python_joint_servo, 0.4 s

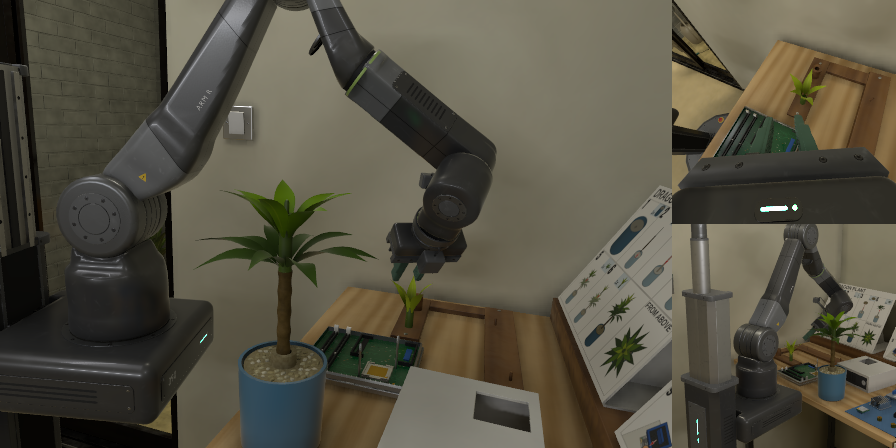R joints -2 43 83 43 73 56, 514 113 159, -19 65 -74, 96 28 0, 30. Torso joints 481. Base. Camera 437 -665 407, -6 98 -21, 100 7 5
arm.servo_j([-0.032, 0.748, 1.443, 0.754, 1.275, 0.972])
arm.gripper.move(0.030)
torso.move(0.481)
base.move(0.000, 0.000, 0.000)

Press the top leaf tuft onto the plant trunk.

arm.servo_j([-0.029, 0.902, 1.445, 0.990, 1.138, 0.904])
